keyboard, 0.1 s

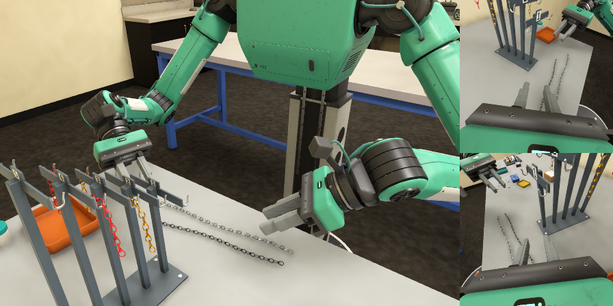R -190 393 569, 50 55 -67, -80 0 -60, 30. L 60 377 440, -81 57 17, 21 1 98, 30. Base. Camera 1363, -1 49 87, 100 2 0

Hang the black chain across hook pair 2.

R> d6 f14 w5 q1 L> d7 f16 w7
